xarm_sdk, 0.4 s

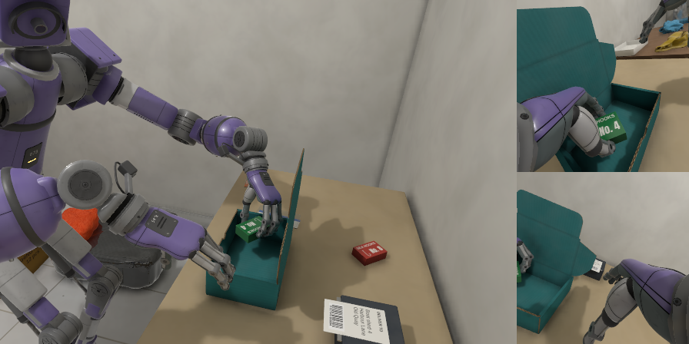R 570 -229 176, 21 24 -95, 98 -5 20, 96, tips 15 -12 123, 21 106 124, 4 106 125, -13 107 122. L 612 31 90, -12 -29 -95, -82 57 -7, 45, tips 15 -15 124, 20 -75 125, 4 -76 125, -12 -76 122. Base. Camera 742 -653 591, -17 88 -45, 97 22 8
right.set_servo_cartesian([570.2, -229.0, 176.2, 168.0, -13.9, 90.3])
right.set_gripper_position(850)
right.move_thumb(15.0, -12.1, 123.1)
right.move_index(21.1, 105.7, 124.2)
right.move_middle(4.0, 106.4, 125.3)
right.move_ring(-12.5, 106.7, 121.6)
left.set_servo_cartesian([612.2, 30.8, 90.2, -175.8, -18.2, -126.2])
left.set_gripper_position(398)
left.move_thumb(15.0, -15.3, 124.2)
left.move_index(20.3, -74.7, 125.2)
left.move_middle(4.1, -75.7, 124.8)
left.move_ring(-12.1, -76.0, 121.7)
base.move(0.0, 0.0, 0.0)

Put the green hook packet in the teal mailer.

right.set_servo_cartesian([570.2, -228.9, 176.3, 168.0, -13.9, 90.3])
right.move_thumb(14.9, -12.0, 123.1)
right.move_index(21.1, 105.6, 124.2)
right.move_ring(-12.6, 106.7, 121.6)
left.set_servo_cartesian([611.9, 31.6, 39.6, -175.9, -18.1, -126.0])
left.set_gripper_position(270)
left.move_thumb(15.1, -31.0, 121.5)
left.move_index(20.9, -65.4, 123.4)
left.move_middle(4.2, -72.4, 124.1)
left.move_ring(-12.4, -73.1, 121.9)
base.move(0.1, 0.0, 0.0)
